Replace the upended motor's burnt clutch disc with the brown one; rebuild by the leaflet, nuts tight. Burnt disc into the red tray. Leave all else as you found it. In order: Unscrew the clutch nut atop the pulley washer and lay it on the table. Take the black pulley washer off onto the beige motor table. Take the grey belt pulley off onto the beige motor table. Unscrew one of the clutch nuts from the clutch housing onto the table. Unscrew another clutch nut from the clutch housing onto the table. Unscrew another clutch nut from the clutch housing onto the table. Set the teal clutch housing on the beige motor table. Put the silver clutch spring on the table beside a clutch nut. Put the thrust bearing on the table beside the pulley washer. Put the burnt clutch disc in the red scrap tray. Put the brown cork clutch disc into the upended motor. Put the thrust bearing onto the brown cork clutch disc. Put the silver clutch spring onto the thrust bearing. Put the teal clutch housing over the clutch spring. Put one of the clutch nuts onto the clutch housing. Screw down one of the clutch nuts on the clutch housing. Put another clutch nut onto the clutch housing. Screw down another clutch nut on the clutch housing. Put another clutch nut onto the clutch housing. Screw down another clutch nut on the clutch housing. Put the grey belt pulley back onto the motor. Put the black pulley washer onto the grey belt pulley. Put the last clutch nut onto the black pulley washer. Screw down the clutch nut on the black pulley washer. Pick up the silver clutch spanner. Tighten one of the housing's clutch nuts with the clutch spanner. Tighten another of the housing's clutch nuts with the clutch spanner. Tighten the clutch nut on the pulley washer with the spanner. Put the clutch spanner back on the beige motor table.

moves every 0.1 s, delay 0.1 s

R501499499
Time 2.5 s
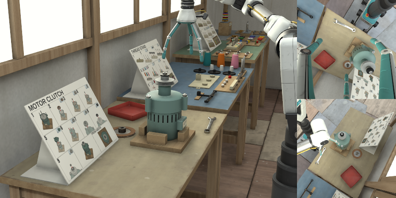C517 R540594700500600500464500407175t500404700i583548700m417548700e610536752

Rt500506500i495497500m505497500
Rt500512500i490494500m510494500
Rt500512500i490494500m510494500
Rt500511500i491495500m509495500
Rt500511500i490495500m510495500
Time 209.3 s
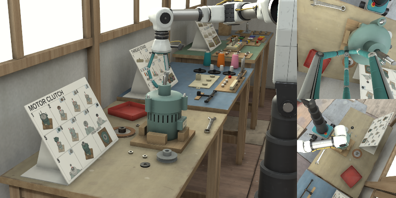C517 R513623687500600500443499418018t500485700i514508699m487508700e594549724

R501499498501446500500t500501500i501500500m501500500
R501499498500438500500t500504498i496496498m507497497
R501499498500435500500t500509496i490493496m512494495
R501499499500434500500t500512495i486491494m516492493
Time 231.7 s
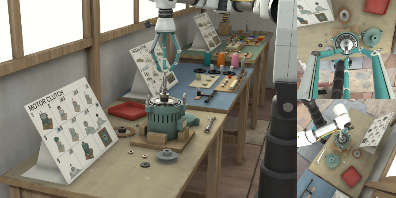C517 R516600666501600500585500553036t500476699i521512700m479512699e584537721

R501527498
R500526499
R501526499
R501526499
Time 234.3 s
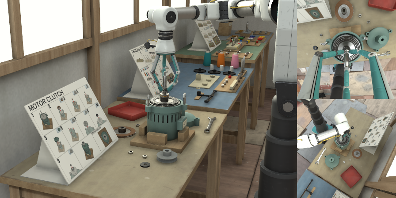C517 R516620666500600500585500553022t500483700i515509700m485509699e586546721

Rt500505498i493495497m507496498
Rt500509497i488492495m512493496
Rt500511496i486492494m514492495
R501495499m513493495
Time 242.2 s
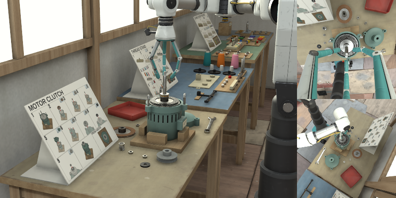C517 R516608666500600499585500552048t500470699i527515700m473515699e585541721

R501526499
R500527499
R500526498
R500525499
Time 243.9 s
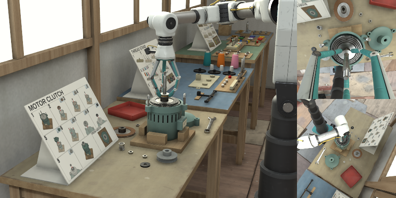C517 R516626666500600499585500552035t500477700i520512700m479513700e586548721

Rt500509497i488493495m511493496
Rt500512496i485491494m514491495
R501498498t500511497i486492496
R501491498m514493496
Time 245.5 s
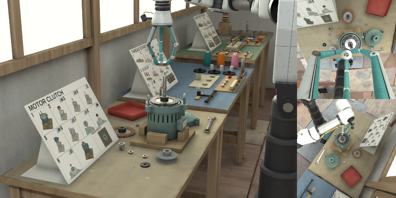C517 R511592659501600499584500554032t500478699i519511699m480512699e576535717

R472538455500497501500
R474544458500496501500
R476548460500496501500
R478551463500496501500
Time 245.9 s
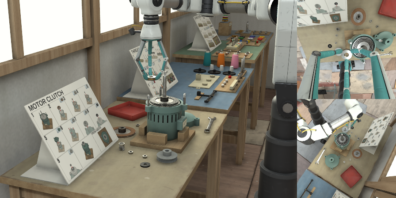C517 R501605643501600500582499557032t500478699i519511699m480512699e562540706

R480553466500496501500
R482555469500496501500i485492495m513491495
R484557471500496501500
R484558473500496501500
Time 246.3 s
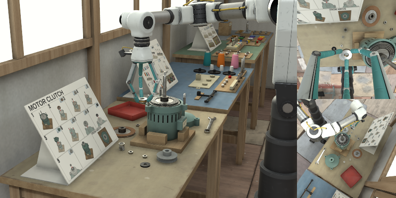C517 R494621632501600500579499561032t500478699i519511699m480512699e553549696

R485559474500496501500
R485559474499496501500
R486559475499496501500
R487558477500497501500i487491496m514493496
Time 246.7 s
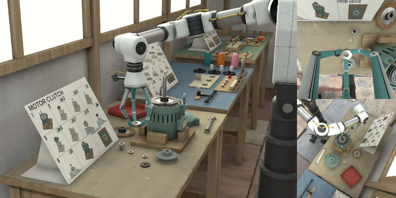C517 R487645622501600500576499565032t500478699i518511699m479511699e547559685

R489556480500497501500
R493547486
R497538492
R499528497
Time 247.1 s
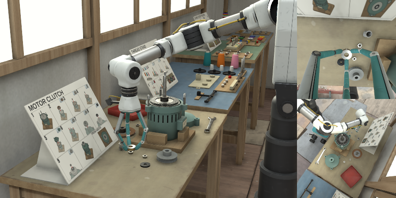C517 R482666615501600500574499568032t500478699i519511699m480512699e545569674

R500521499
R500512499
R501505499500500501500
hold
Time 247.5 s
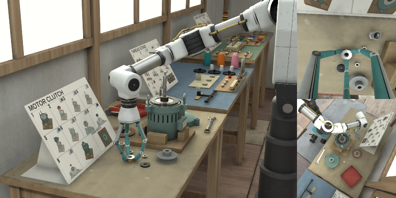C517 R482674615501600500573500568032t500478699i519511700m480512699e545574671

hold
hold
Rt500508498i489494496m510494497
Rt500503499i496498499m503498499
Rt500499500i501500500m499500500
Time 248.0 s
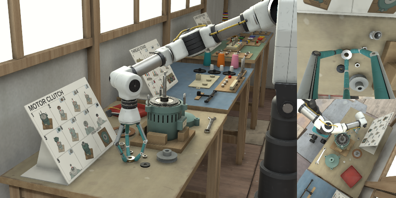C517 R482675614500600500573500568032t500478699i519511699m480512699e545574671

Rt500499500i501500500m499501500
Rt500498500i502501500m499501500
Rt500498500i502501500m498501500
Rt500494500i506503500m495503500
Rt500491500i508505500m493504500
Ri507504500
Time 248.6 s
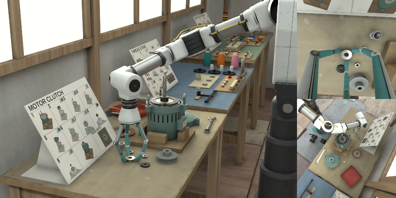C517 R482675615500600500573500568044t500472699i524514700m475515699e545574671

hold
hold
hold
R500490499t500502501i497498500m502499501
R501478499t500504501i495497500m504498501
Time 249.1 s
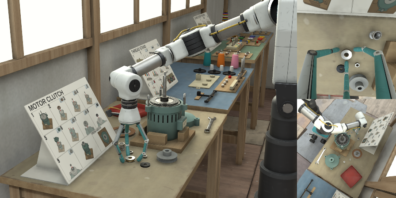C517 R482675615500600500573500568055t500466699i530517700m471517699e545574671

R501462501t500504500m504498500
R504451504500501500500t500503499i496498499m504497499
R508443511500502500500t500508498i491495497m509494497
R513440518500503500500t500501500i499500500m501499500
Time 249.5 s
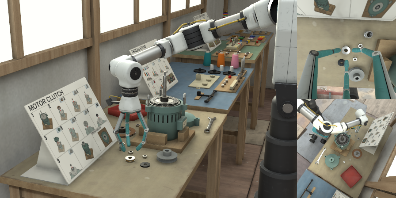C517 R483661616500600500574501567044t500471699i524514699m476514699e545569675

R516439522500504499500i502501501m498501501
R517438524500504499500
R517438524500504499500
R518439525501504499500
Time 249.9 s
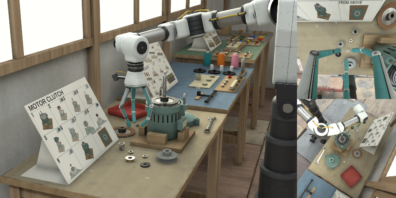C517 R488640624499600499577501564043t500472699i524514699m476514700e548558687

R518439526501504499500
R519441527501504499500
R521443529500504499500
R523445532500504499500
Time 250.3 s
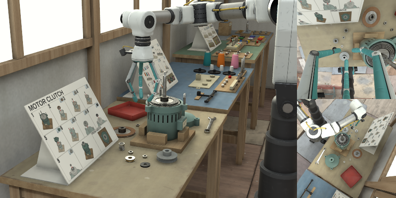C517 R494618633499600500580501560043t500472699i524514699m476514700e554548698

R525447535500503499500
R526450538500503499500
R528456541500504499500
R530463544501504499500
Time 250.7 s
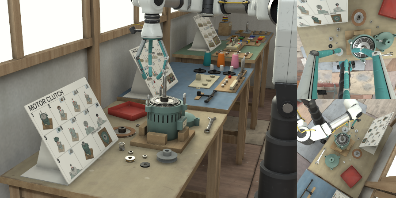C517 R503600646499600499582501557043t500472699i524514699m476514700e564539708

R531474544501504499500
R529486541501503499500e541492525
R522502530
R513516519
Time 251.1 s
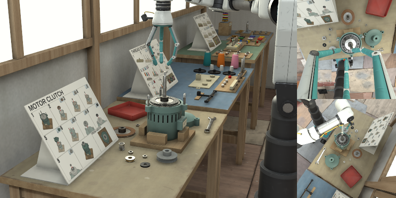C517 R514592662500600500585500553043t500472699i524514699m476514700e579535718

R506525508
R502528502500501500500
R501527499
R501527498
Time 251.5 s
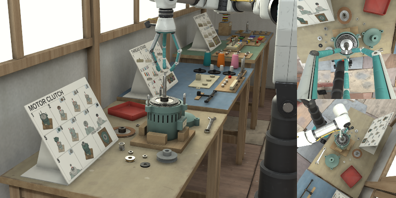C517 R516600666500600500585500552043t500472699i524514699m476514700e584537721

R501527498
R501527498
R501527499
R501526499
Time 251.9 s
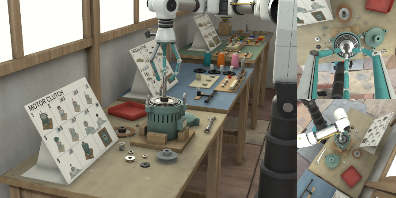C517 R516610666500600500585500552043t500472699i524514699m476514700e585541721

R501527499
R500527499
R501527499
R500526499
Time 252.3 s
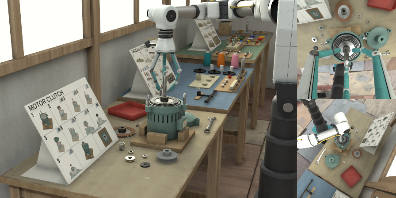C517 R516620666500600500585500552043t500472699i524514699m476514700e586545721

R501525498
R501522498
R501515498
hold
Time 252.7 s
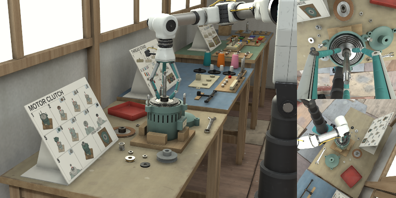C517 R516629666500600500585500552043t500472699i524514699m476514700e586549720

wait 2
Rt500502500i498499500m503499500
Rt500504500i496498500m505498500
Rt500504500i496498500m505498500
Rt500504500i496498500m504497500
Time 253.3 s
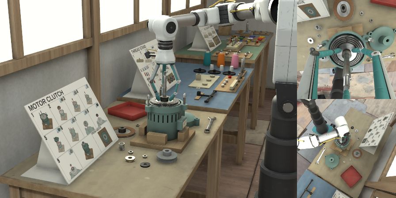C517 R516630666500600500585500552039t500474699i522513699m478513700e586550720

Rt500504500i496498500m504497500
R501499499t500504500i496497500m504497500
Rt500504501i500500499m500500499
Rt500503499i495497498m506497498
Rt500509497i486493495m514492495
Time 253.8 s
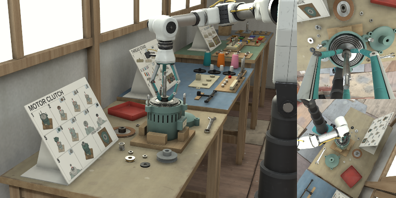C517 R516630666500600500585500552031t500479700i519511700m481511700e586550720

Rt500515494i479488492m521487492
R501498499t500516495i478488492m522487492
R501491499t500515495
R501481499
R500467498e501485503
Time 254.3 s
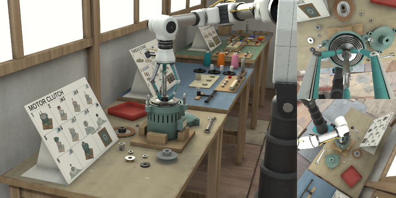C517 R516629666500600500585500552028t500480699i518510699m483510699e586550720

R500456498e500480503
R501445498
R501438499
R501434499
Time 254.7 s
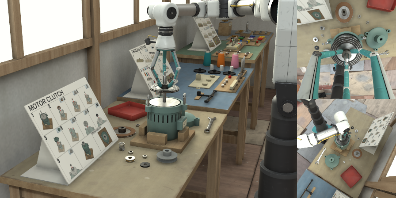C517 R516614666500600500585501552028t500480699i518511699m482510699e586544721

R500436499
R498446503500501499500
R496458509500503499500
R490476523500507501500
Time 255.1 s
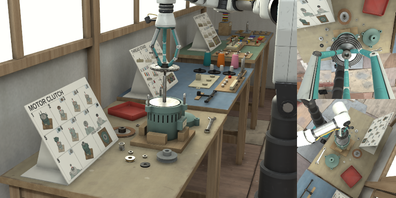C517 R516593666500600499586500551028t500480699i518511699m482510699e584536721

R485492536500511503500
R480506547499514504500
R478516552499516504500
R478525551499517504500
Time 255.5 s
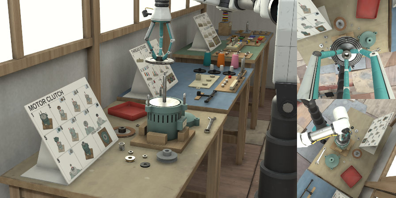C517 R510591680497600499592503539028t500480699i518511699m482510699e588534722

R480533548500518505500m522489491
R481538545500518505500e514510505
R482540544501518505500
R482541543501518505500
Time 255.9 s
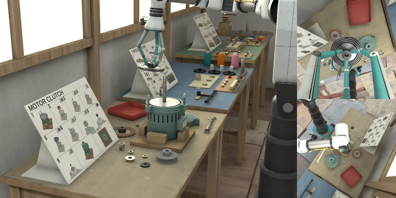C517 R502603698492600499598508518028t500481699i518511699m483510699e593538724

R482541543501517505500
R482541543501517505500
R481541543501517505500
R481541542502518505500
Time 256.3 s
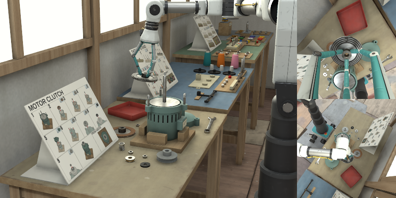C517 R495618714487599502599513497028t500481699i518511699m483510699e594543724

R481541542502518505500
R481541542503518505500
R481541542503518505500
R481541541503517505500
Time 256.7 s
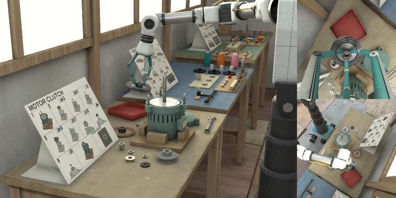C517 R488634730483598507595518476028t500481698i518511699m483511699e590549722

R481541541503517505500
R483542538503516505500
R484543534503515505500
R490544522503510503500
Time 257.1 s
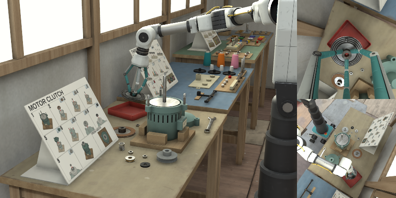C517 R481650746480597513587524457028t500481698i518511699m483511699e582556717

R495543510502506502500
R498536502
R500529499
R500521498
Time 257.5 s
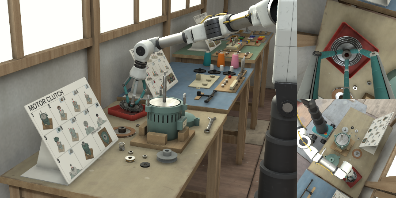C517 R479665751479597516583526451028t500481698i518511699m483511699e574564710

R501517497
R502510498
hold
Ri478491493m519491494
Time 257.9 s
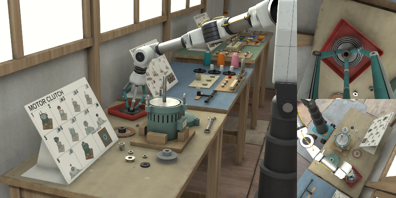C517 R479671751479596516583526451028t500479699i519509699m484509698e571568706

hold
hold
R501500498t500509497i489495497m510495497
Rt500499500i500499500m501500500
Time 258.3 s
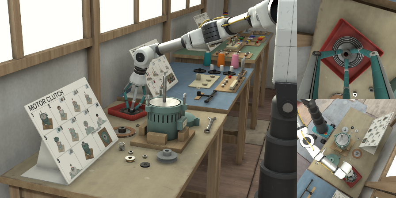C517 R479671751479597516583526451028t500478699i518509699m484509698e571568706

R501499498i501500500m499500500
Rt500499500i501501500m499501500
Rt500499500i501501500m498501500
Rt500498500i502501500m498501500
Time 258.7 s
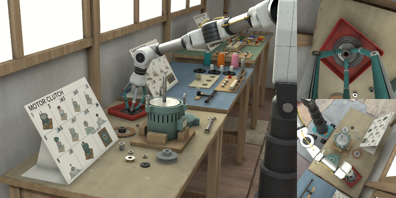C517 R479672751479596516583526451033t500476699i521510699m482510698e571568706

Rt500492500i507505500m492505500
Rm492505501
Ri505504500m493504501
Rm496503501
Rm496503501
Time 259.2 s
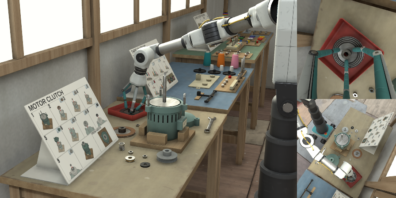C517 R479672751479596516583526451048t500468700i527515699m475514699e572568706

Ri500501500
Rm496503501
hold
Rm496503501
hold
R501494498500500499500m499501500
R501485498499500498500t500505499i494496499m506497499
R500473498498499497500t500511498i487492497m515492497
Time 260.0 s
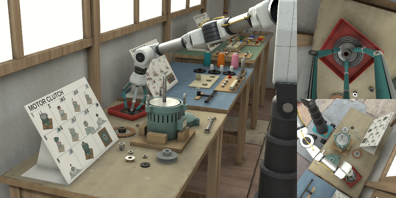C517 R479671750479596516583526451052t500468700i528516699m472516699e572568706

R501464496497499497500t500517496i480488494m521488494
R499464488497497497500t500498501i503502501m497502501
R498474475498494496500
R496485459498489496500i512507504
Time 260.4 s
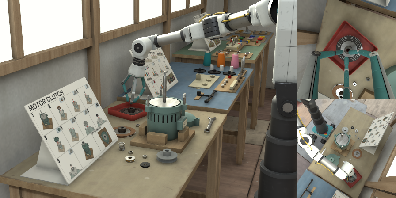C517 R478660748483598512585521453029t500477698i517510697m483510697e572563709

R495494446498485496500m496502501
R494498439498483496500
R493500435498482496500
R492500433498482496500
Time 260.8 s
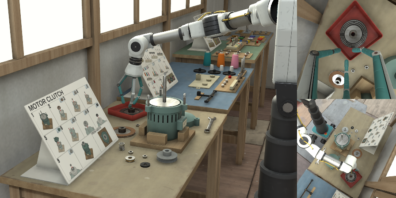C517 R476658730486599508593516468044t500471699i525514699m476514699e572561710

R493500433498482496500
R493499434498482496500
R493496434498482495500
R493495438499484495500
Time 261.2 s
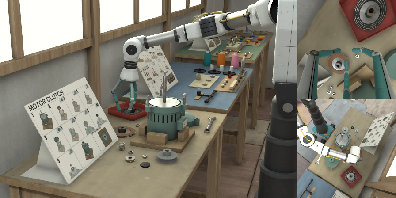C517 R473659706489599503599511490044t500471699i525514699m475514699e568562706

R494495444499486495500
R496503457499489496500
R497514473499493496500
R499522486500496495500
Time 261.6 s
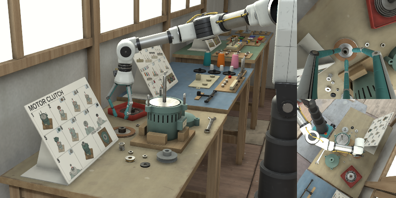C517 R471658688494600500600505506044t500471699i525514699m475514699e561562700

R500524494500498495500
R500518497
R501510499
R501502500500500500500
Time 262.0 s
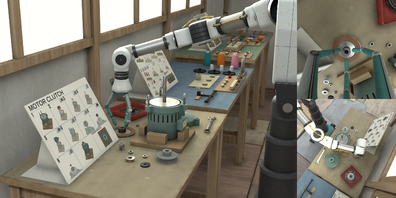C517 R471666685500600500600500509044t500471699i525514699m475514699e556566693

R501499499
hold
hold
R500505498
R500510498
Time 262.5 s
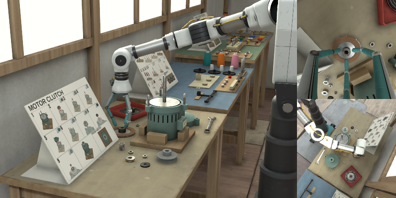C517 R471667686500600500600500509044t500471699i525514699m475514699e556567693

R500515498
R500514499
R501509499
hold
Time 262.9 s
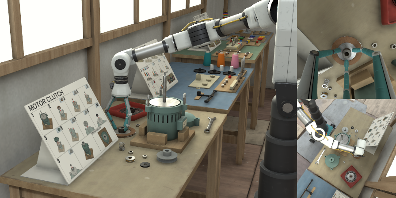C517 R470671685500600500600500509044t500471699i525514699m475514699e555569690

R501500499
hold
hold
Rt500503500i498499500m502499500
Rt500505500i496498500m504498500
